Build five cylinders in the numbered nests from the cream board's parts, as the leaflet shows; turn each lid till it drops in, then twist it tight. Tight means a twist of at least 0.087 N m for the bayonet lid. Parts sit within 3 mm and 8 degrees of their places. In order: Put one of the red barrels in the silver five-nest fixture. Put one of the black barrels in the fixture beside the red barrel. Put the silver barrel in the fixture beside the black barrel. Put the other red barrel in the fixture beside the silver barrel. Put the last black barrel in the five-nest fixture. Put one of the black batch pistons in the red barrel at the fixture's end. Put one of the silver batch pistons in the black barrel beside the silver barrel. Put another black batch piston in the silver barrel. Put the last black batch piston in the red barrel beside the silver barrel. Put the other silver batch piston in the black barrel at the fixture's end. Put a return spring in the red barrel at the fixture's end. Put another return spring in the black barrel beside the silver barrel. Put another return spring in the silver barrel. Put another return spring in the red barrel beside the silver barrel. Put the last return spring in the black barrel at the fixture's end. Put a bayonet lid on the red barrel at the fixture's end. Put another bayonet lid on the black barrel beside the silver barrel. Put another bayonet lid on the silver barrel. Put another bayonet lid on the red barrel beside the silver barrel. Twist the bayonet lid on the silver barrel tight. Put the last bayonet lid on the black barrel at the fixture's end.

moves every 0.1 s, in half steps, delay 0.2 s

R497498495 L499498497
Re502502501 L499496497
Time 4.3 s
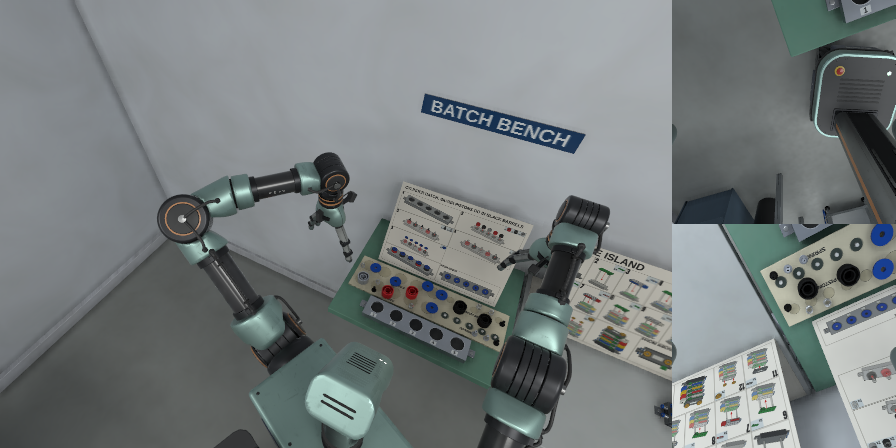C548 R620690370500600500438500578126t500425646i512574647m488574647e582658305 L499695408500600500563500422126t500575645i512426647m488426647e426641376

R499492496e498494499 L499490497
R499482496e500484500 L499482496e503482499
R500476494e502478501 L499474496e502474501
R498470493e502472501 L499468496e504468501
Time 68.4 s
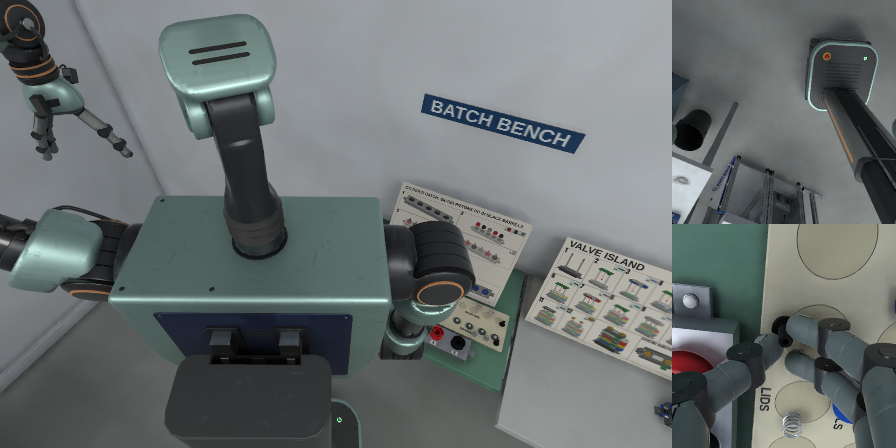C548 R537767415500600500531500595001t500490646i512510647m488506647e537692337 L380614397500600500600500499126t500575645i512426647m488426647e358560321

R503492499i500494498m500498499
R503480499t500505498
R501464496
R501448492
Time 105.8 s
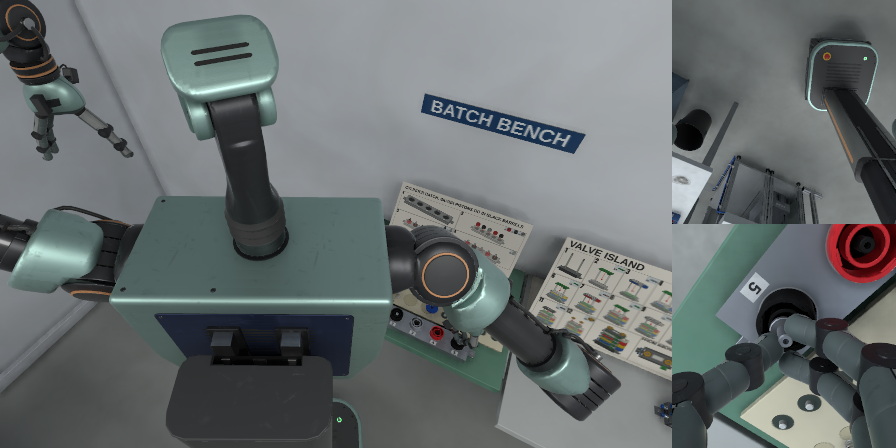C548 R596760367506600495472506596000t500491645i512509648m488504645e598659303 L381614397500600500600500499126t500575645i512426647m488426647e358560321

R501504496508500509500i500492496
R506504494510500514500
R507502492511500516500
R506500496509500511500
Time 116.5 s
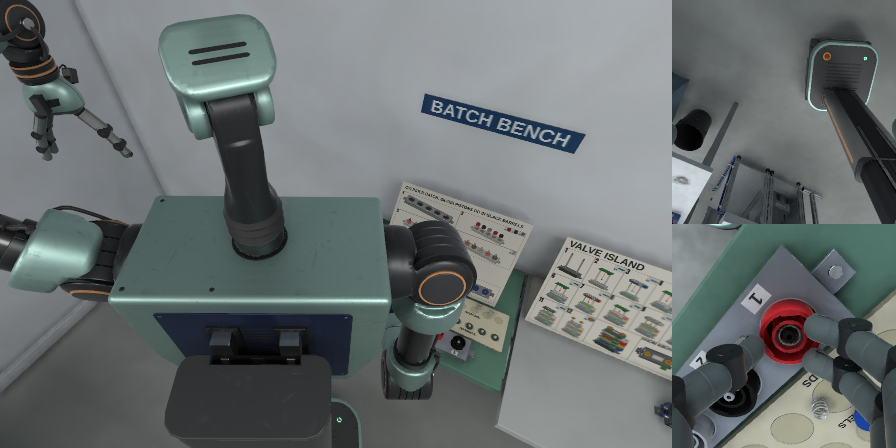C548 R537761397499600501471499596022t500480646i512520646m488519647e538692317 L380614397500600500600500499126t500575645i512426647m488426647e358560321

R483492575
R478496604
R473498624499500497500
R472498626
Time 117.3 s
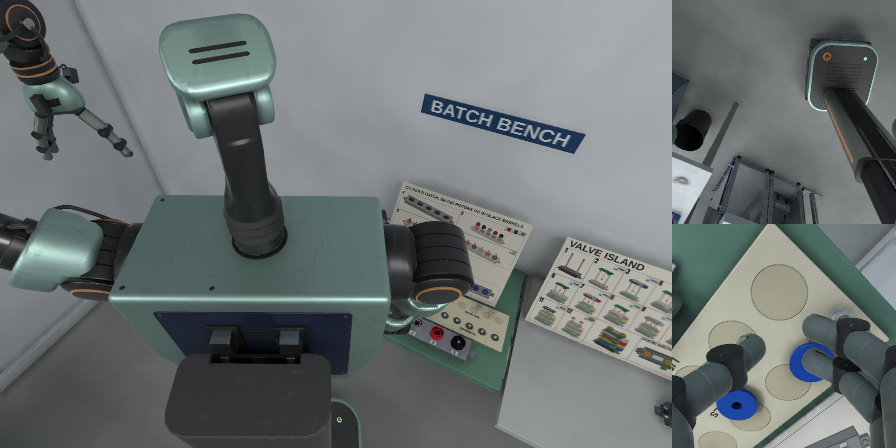C548 R529759434500600500471500596022t500480646i512519646m488519647e531687357 L380614397500600500600500500126t500575645i512426647m488426647e358560321

R501510504
hold
R503500499
hold
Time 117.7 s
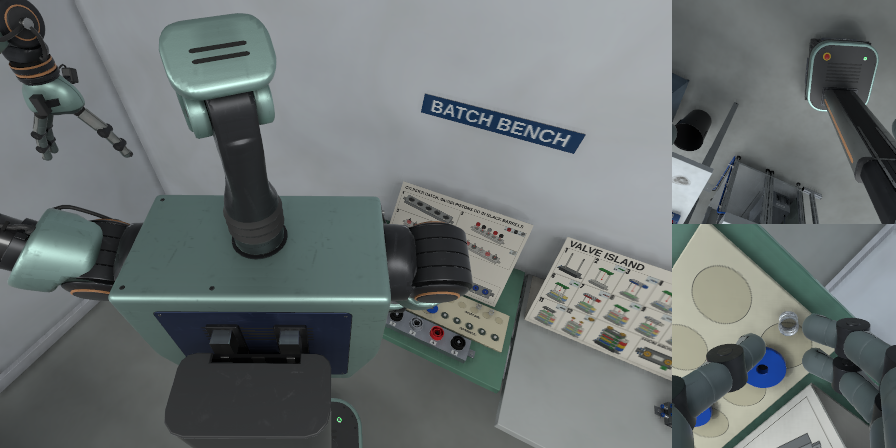C548 R528761439500600500471500596022t500480646i512519646m488519647e531686361 L380614397500600500600500499126t500575645i512426647m488426647e358560320

hold
R503504499
R503510499
R503522497
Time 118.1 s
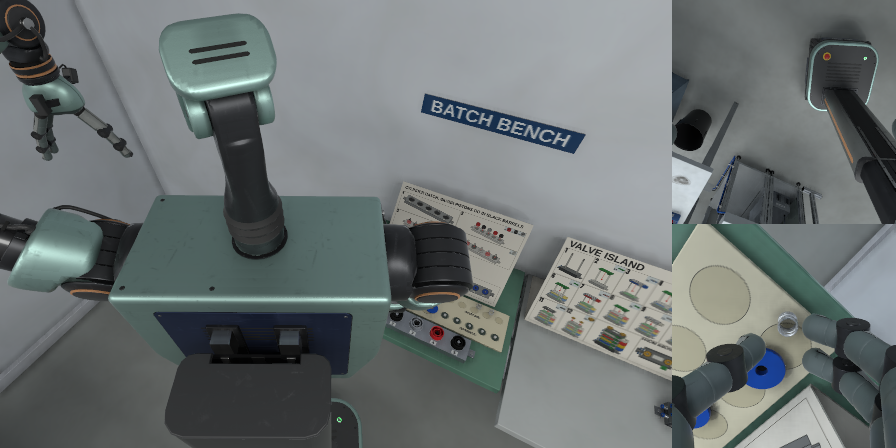C548 R528762440500600500471500596022t500480646i512519646m488519647e531685362 L380614397500600500600500499126t500575645i512426647m488426647e358560320

R503532497
R503528499
R500516500
R501506498
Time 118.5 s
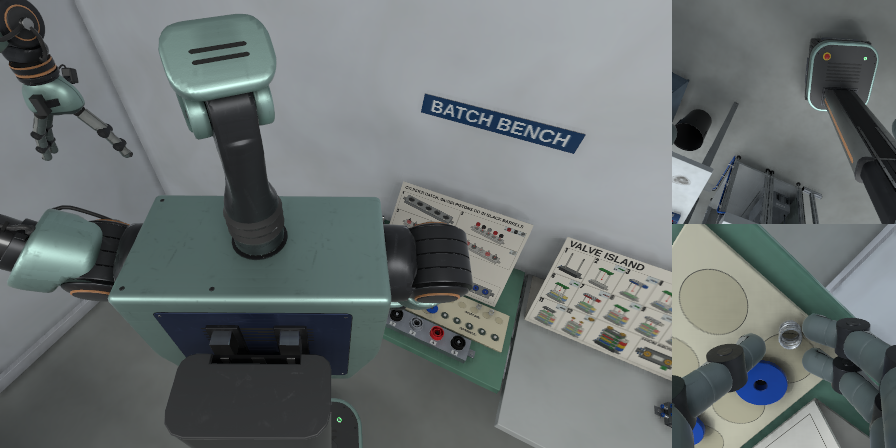C548 R528767439500600500471500596022t500480646i512519646m488519647e531685363 L380614397500600500600500500126t500575645i512426647m488426647e358560320

hold
hold
Rt500505500i500496500m500494500
hold
Rt500506500i500496500m500494500
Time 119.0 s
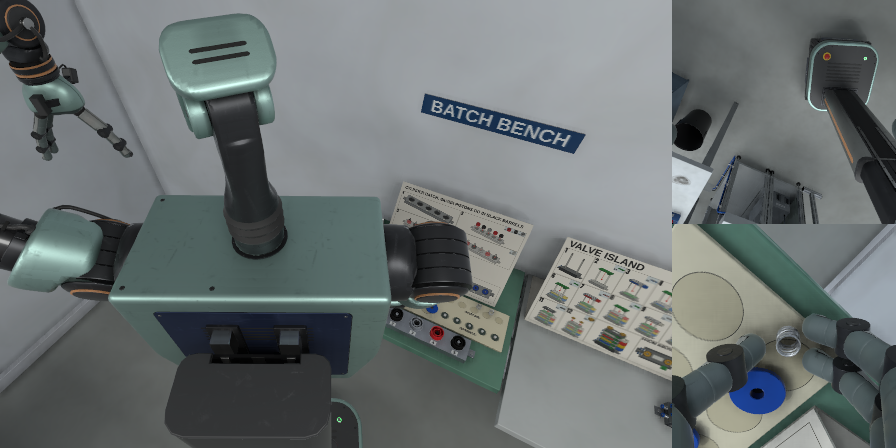C548 R528768439500600501471500596021t500480646i512519646m488518647e532685364 L380614397500600500600500499126t500575645i512426647m488426647e358560320

Rt500505500i500496501m500494500
Rt500505500i500496501m500494500
Rt500505500i500495500m500494500
Rt500501499i500493499m500498499
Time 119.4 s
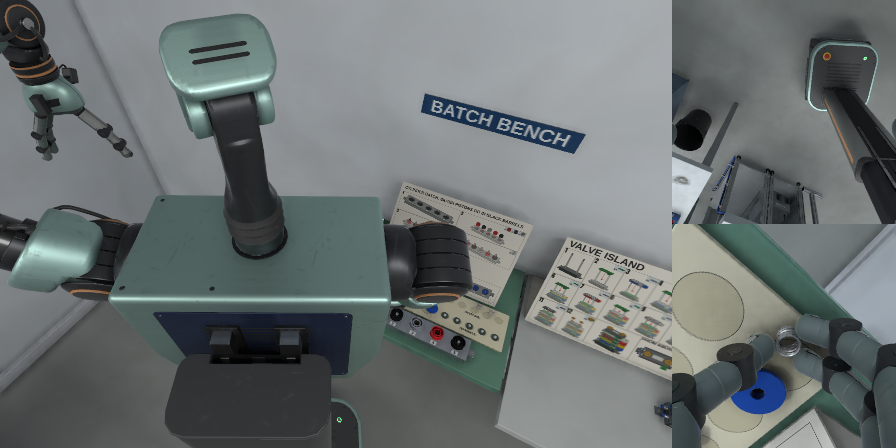C548 R528768439500600500471500596008t500487646i512514647m488511647e532685364 L380614397500600500600500499126t500575645i512426647m488426647e358560320

Rt500504498i500496498m500497498
Rt500506497i500496498m500497498
Rt500505498i500498498m500498499
R501494498
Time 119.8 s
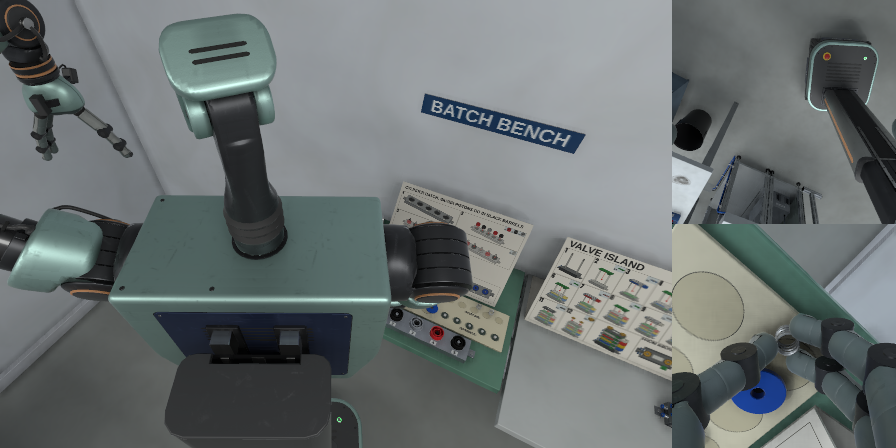C548 R528768439500600500471500596005t500488646i512512647m488508647e532685364 L380614397500600500600500499126t500575645i512426647m488426647e358560320

R501482498t500503499i500496499m500499500
R503466497i500496499
R504450493
R512452477
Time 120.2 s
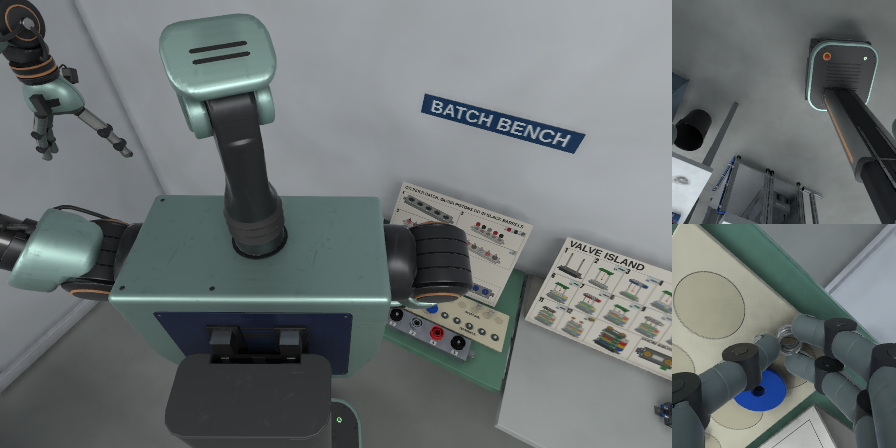C548 R528766439500600501471500596004t500489645i512513647m488508646e531685362 L380614397500600500600500499126t500575645i512426647m488426647e358560320

R524470449
R539488422
R548496400t500504498i500495498m500498499
R555500388
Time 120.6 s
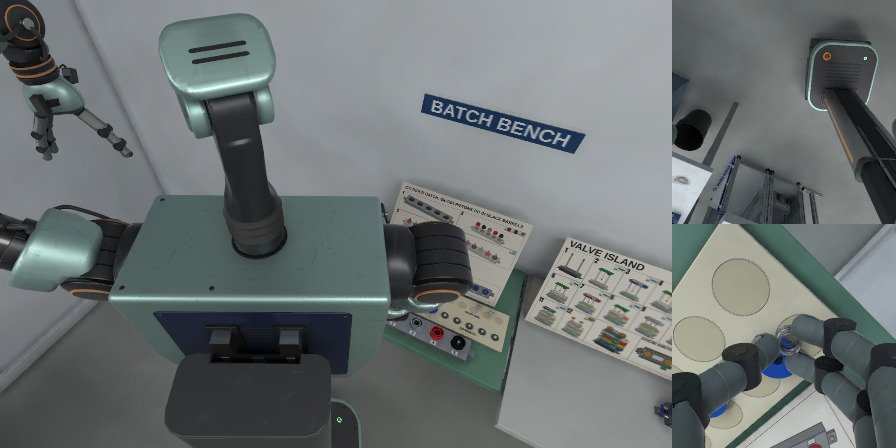C548 R531758432500600501471499596004t500489645i512513647m488508647e534690350 L380614397500600500600500499126t500575645i512426647m488426647e358560320

R556500384
R555500386497500501500
R552500389
R546500406
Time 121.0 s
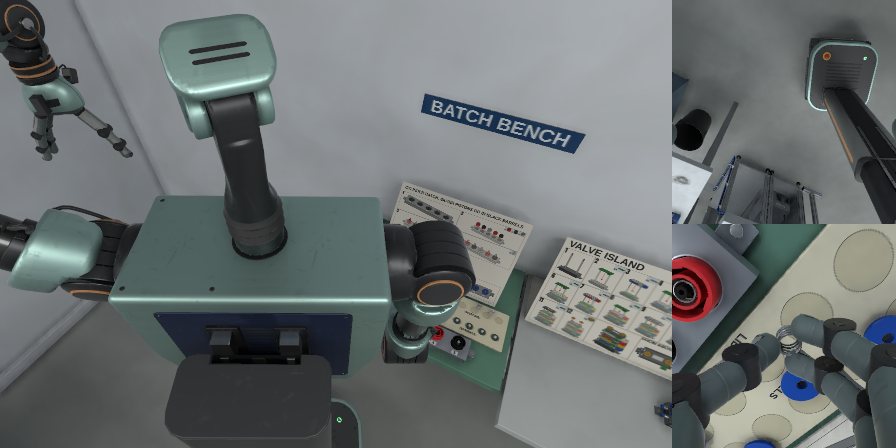C548 R542758409500600501471499596004t500489645i512512647m488508646e544692326 L380614397500600500600500499126t500575645i512426647m488426647e358560321

R536502425t500504499m500499500
R523504451t500503499i500496499
R510506478
R504504493
